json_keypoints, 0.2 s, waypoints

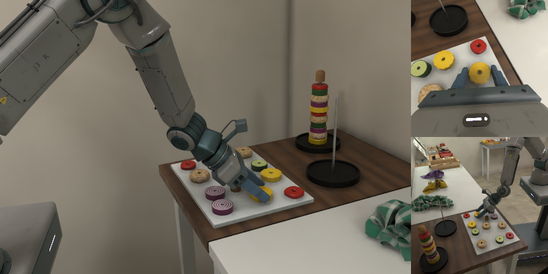R 608 259 31, 70 -6 -71, -8 -100 1, 53. Camera 395 -552 494, 11 93 -36, 99 -14 -6
{"arm": {"points": [523.3, 266.0, 116.3, 610.8, 295.2, 31.1, 604.7, 222.0, 31.6]}}

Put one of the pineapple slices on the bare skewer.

{"arm": {"points": [523.3, 266.4, 116.7, 610.6, 294.8, 31.5, 604.7, 223.4, 31.9]}}
